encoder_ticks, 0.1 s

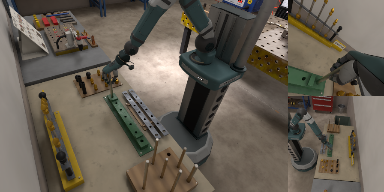R joints 22 30 120 -9 0, 561 -188 155, 4 -2 -100, 92 -38 4, 7, tips 16 34 124, 25 56 126, 6 57 125. Torso joints 628. Base. Camera 881 586 837, -43 -59 -69, -83 55 5
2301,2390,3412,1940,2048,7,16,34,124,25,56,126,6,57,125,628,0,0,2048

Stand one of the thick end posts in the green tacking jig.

2301,2393,3413,1936,2048,0,16,44,121,23,48,123,6,54,124,628,0,0,2048
